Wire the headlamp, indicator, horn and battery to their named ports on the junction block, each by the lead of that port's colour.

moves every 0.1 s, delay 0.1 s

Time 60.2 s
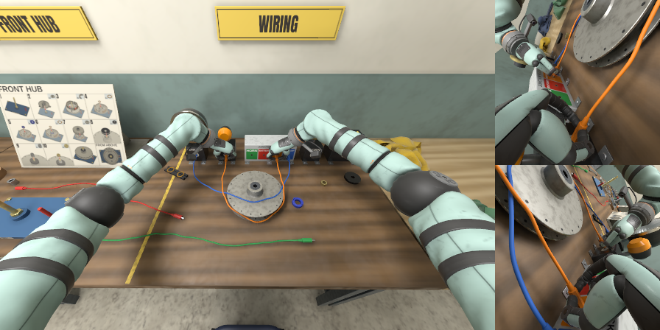C544 R528610369499596528400500495001t516528590i516547591m506537553e583566295 L481610370499595531400501495002t516472590i515453592m506462553e423576294 E500531

R503498506505501500500i507474473 L496499506503499500500t504471477i508527473
R503498506505501500500t502527479m500500499 L495499507504499500500i507527472
R502498507505500500500t501525481 L496498507504500500500t503473478i508528471
R503498507504500500500 L496498507t502474480
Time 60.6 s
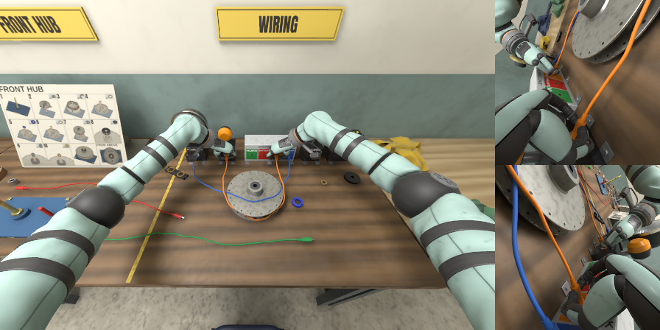C544 R529611371499594535400501495000t519532589i516549592m506538553e584567295 L480611372499593536400501496000t519468589i516451592m506462553e424577294 E500531

R503499507t501525480i507472474 L497498506501499500500
R502499505501501500500 L498497504t500475479i507530472
R501498503 L498497502
R501498502
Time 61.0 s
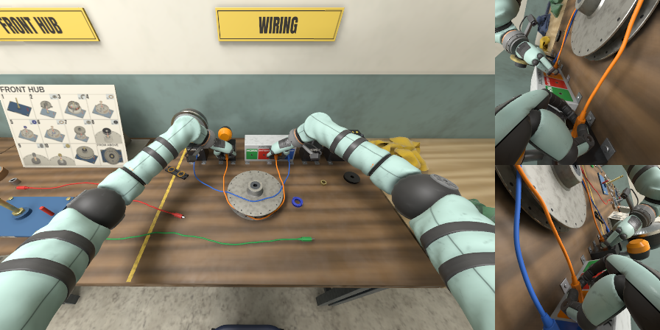C544 R529611372499593538400501495000t520533588i515549592m506537553e585567295 L480611373499593537400501496000t520467589i515450592m506462553e423577294 E500531

hold
hold
L498497500
L498497498t500480485i506525481
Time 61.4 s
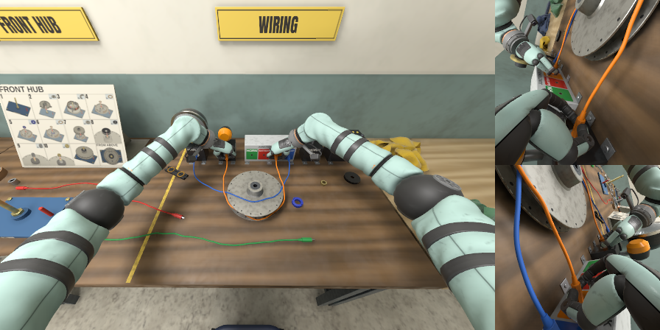C544 R529611372499593538400501495000t520533588i515549592m506537553e585567294 L480611372499593537400501496000t520467589i516450593m506462553e423577294 E500531

Lt500493496i501510495
Lt501500500i501500500
Lt501501500i500499500
Lt501501499i501499499
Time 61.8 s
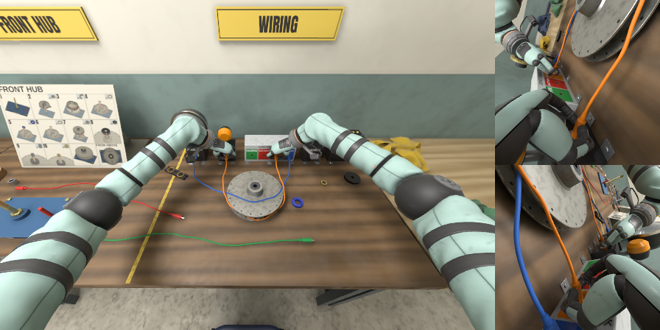C544 R529611371499593538400501495000t520533588i515549592m506537553e585567294 L480610371499593538400501495001t519469590i515449594m506462553e422577293 E500531

L499499499t501502499i500499499
Lt500506500i500496499m500500501
Lt497508501i499496498m500501504
Rt500521484i507474475 L500499499t496506501m500502506
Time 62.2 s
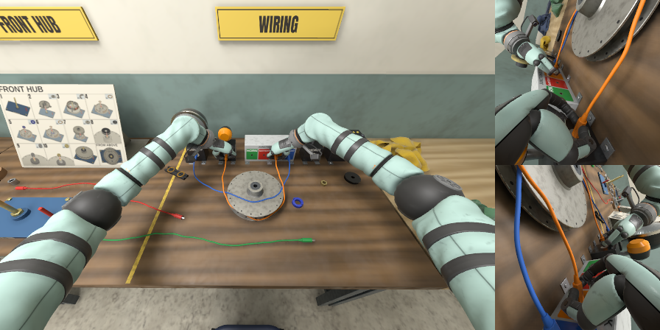C545 R529612371499593538400501495000t521539586i516542589m506537552e585567294 L480610371499593537400501495006t520472589i515446593m506462554e422577293 E500531

Rt498518486i506477478 Lt496503501i499499499m500501506
Rt494502503i502492495m500500502 Li500501500m500500505
Rt491489509i499505503m500499504 Lt498500500
Rt491490508m500499506 Lm500500502
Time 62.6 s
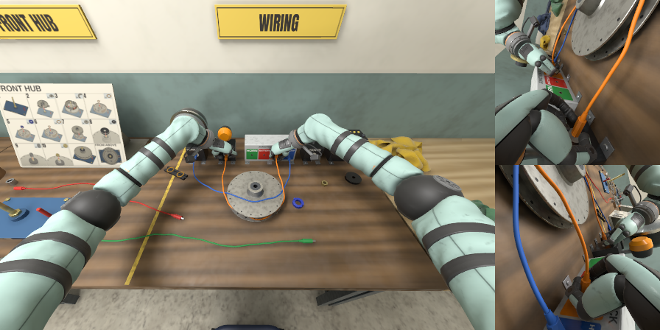C545 R529612371499593538400502495000t523546584i517538591m506538553e585567293 L480610371499593537400501495010t515477590i514444591m506463561e421577292 E500531

Rm499499507 L500498495501503500500t499500500
L500499492501505500500
Rm500500505 L499500492500506501500
Rm500501505 L498500492500506501500
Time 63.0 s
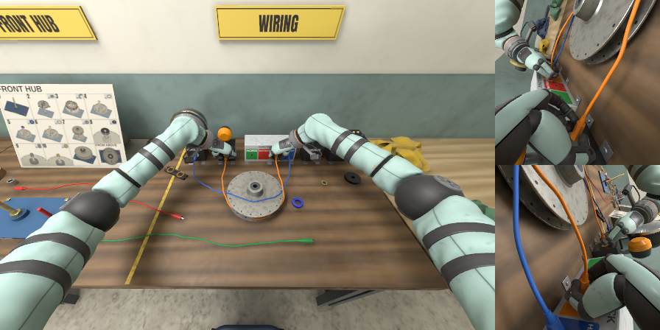C545 R529611371499593538400501495000t523545586i516540592m505536557e585567293 L480610369500592538400500500010t515477590i515445591m506464562e420578292 E500531

L499498494
L500498497
hold
hold
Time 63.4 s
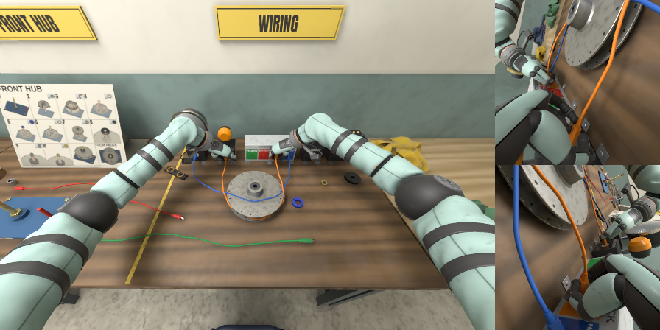C545 R529611371499593538400501495000t523545586i516541593m505536558e585567293 L479611368501592538400500504010t515477590i515445591m506464562e420578292 E500531

L501498497499500500500
L503497495t500498500i500503500
Lt500495500i500505500
hold
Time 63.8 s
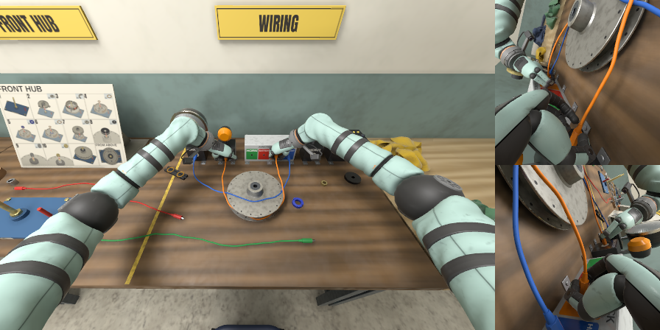C545 R529611371499593538400501495000t523545586i516541593m505536559e585567293 L480610367501593537400500504006t515474590i515448592m506464562e420578292 E500531

Li501505500
L500498498i501505500
Lt500499500i501505500
Lt500499500i500505500
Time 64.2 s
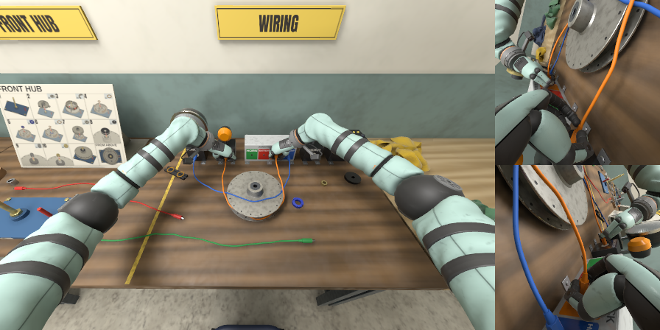C545 R529611371499593538400501495000t523545586i516541593m505536559e585567293 L480610366501593537400500504001t515471590i516453592m506464562e420578292 E500531

Lt500497500i500505500
Lt500496500i500499500
Lt500499499i500501499
Lt500496497i501505497m500500499
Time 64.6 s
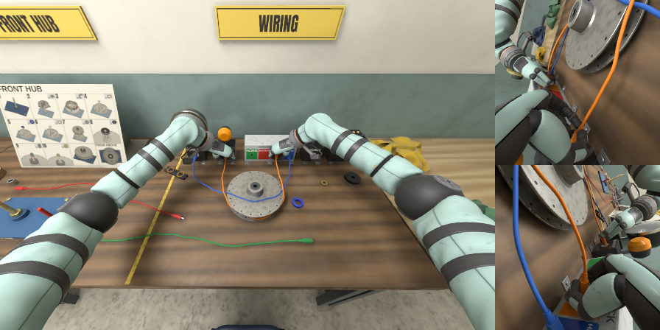C545 R529611371499593538400501495000t523545586i516541593m505536559e585567293 L480610366501593537400500504000t515470591i516453592m506464562e420578292 E500531

Lt500494496i501508496m500500497
hold
Lt500495498i501506497m500500497
L499499499t500497499i501504498m500500497
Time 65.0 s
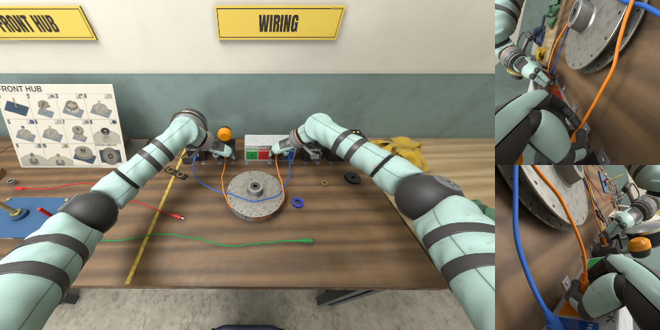C545 R529611371499593538400501495000t523545586i516541593m505536559e585567293 L480610366501593537400500504000t515470590i516455592m506464559e420578292 E500531

Li501503499
Lm500500498
hold
hold
Lt500495498i500506497
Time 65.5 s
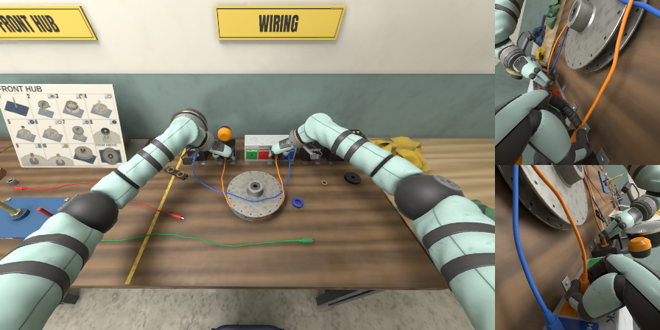C545 R529611371499593538400501495000t523545586i516541593m505536559e585567293 L480611367501593537400500504000t515470590i516455592m506464556e420578292 E500531

Lt501492496i501508495m500499499
L499499501t501491496i502509495m500499498
L499499503
L498498504t500489495i502510494m500500498
L498498505t501487493i503512492
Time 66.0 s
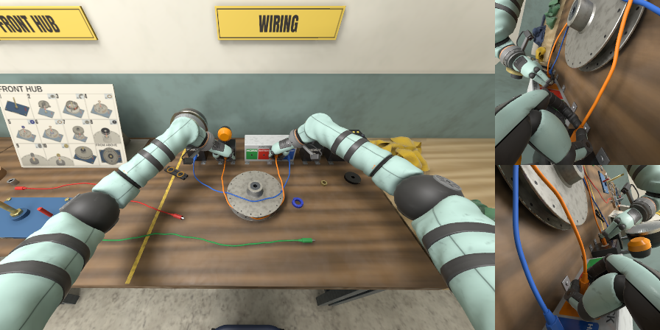C545 R529611372499593538400501495000t523545586i516541593m505536559e585567294 L480611368502593537400500504000t515470590i516456592m506463554e421578292 E500531

L498498505t501486492i503513491m500500499
L497498506t501484491i503515489
Lt502483490i504516488
Rm500500503 Lt502482490i504517488
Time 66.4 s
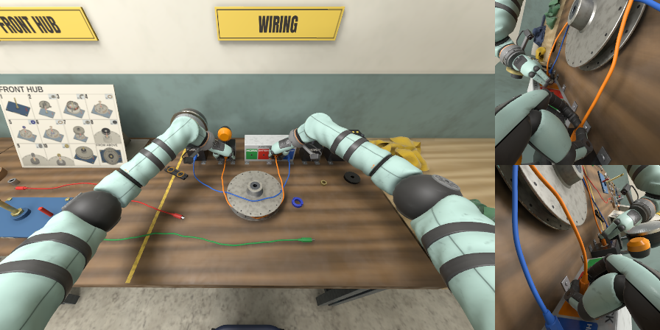C544 R529611372499593538400501495000t523544586i516541593m505536560e584567294 L480611369502593537400500505000t516469589i516456591m506463553e421578293 E500531

L498498503
L498498500
L498498500
hold
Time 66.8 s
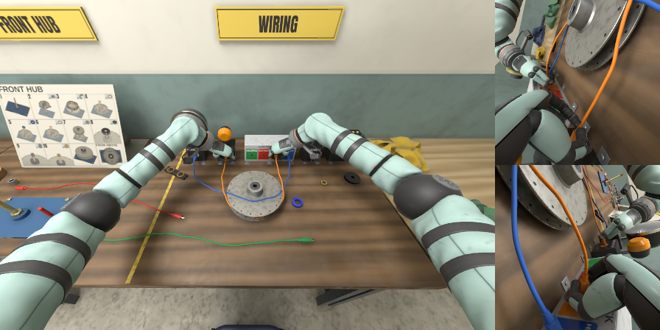C544 R529611372499593538400501495000t523544586i516541593m505536559e585567294 L480611368501593537400500505000t516469590i516456592m506463553e421578292 E500531

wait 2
Rt494492504i500501498m500500502
Rt494489505i500504499
Rt493483505i499510499
Rt492480505i498513498
Rt492481504i498511498m500500502
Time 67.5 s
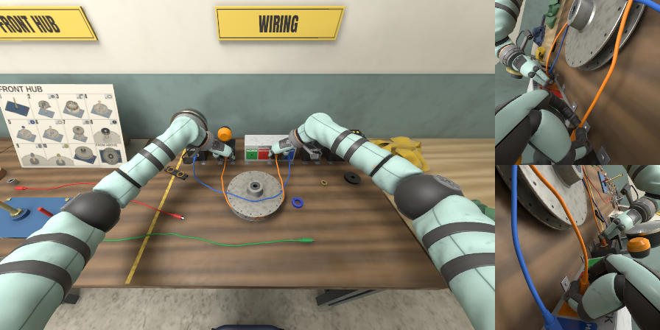C544 R529610372499592538400501495000t519532591i515551593m505536561e585567294 L480611368501593537400500504000t516468590i516456592m506463553e421578292 E500531

R500498498t495489501i499507498m500501502
Rt498496499i500503499
Ri500501500
Rt500501499i500499500
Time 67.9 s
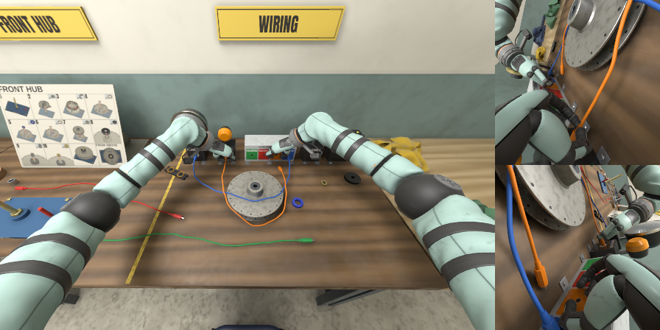C544 R529610372499593538400501495012t514523591i514557591m505537563e585567294 L480611368501593537400500504000t516468590i516456592m506463553e421578292 E500531

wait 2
R499498497
R499498494
R500498493500500501500
R500499493
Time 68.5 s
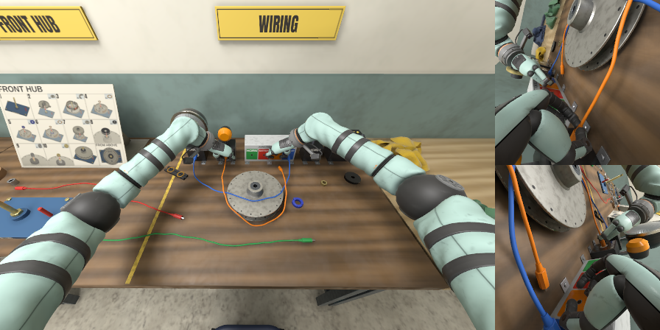C544 R529610370499593538400501495011t514523590i514556591m505537563e587567293 L480611368501593537400500504000t516468590i516456592m506463553e421578292 E500531

R499498493
R499498493
R499499493
R499499493
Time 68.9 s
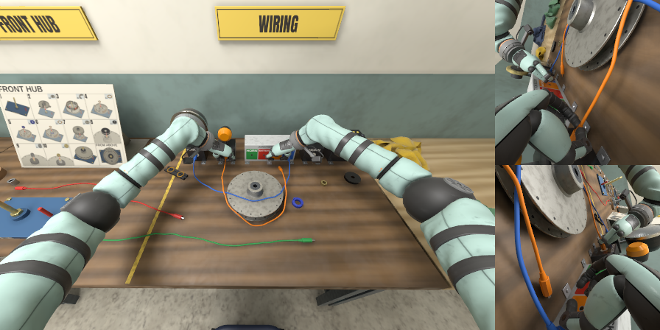C544 R529610368498593538400500495011t514523590i514556591m505537563e590567292 L480611368501593537400500504000t516468590i516456592m506463553e421578292 E500531

hold
hold
hold
hold
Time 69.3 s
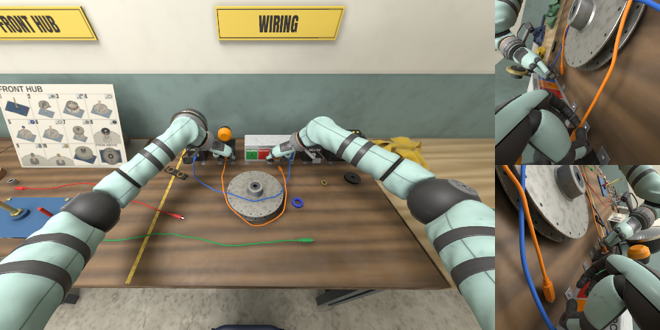C544 R529610366498593538400500495011t514523590i514556591m505537563e590568291 L480611368501593537400500504000t516468590i516456592m506463553e421578292 E500531

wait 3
R499499496497501500500
R499500493495501500500
R500500492493500500500
R500501491491499500500
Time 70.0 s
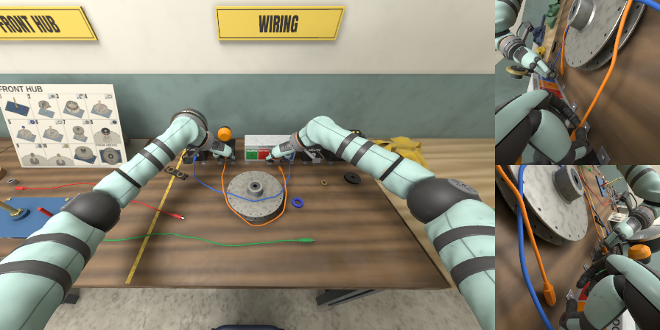C544 R529611365499594533400500496011t514523590i514556591m505537563e590567292 L480611368501593537400500504000t516468590i516456592m506463553e421578292 E500531

R500502491490499499500
R502503492489500499500
R504503495489500499500
R506503497490500499500
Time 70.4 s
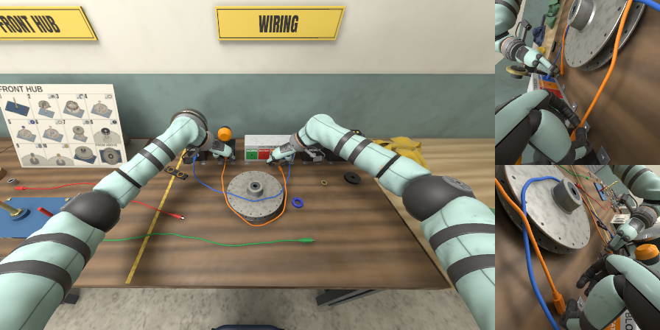C544 R530613361499599517400500496011t514523590i514556591m505537563e587566293 L480611368501593537400500504000t516468590i516456592m506463553e421578292 E500531

R506505499492500500500
R504506499494500500500
R502506499496500499500
R501505499
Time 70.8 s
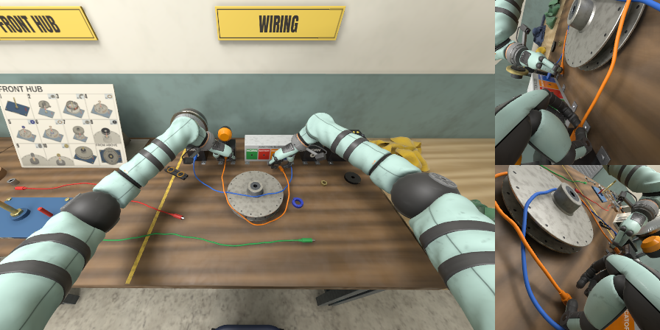C544 R532615360500600506400500495010t514524590i514556591m505537563e582567295 L480611368501593537400500504000t516468590i516456592m506463553e421578292 E500531

hold
Rt501499501
hold
hold
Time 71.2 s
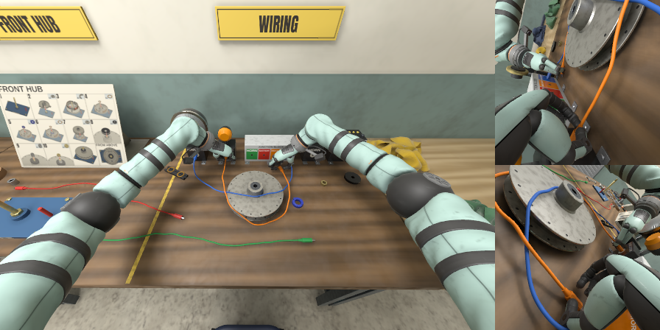C544 R532616360500600505400501495010t514524590i514556591m505537563e582567295 L480611368501593537400500504000t516468590i516456592m506463553e421578292 E500531

hold
Rt501499500
R501500499501499501500
R504500498504497501500
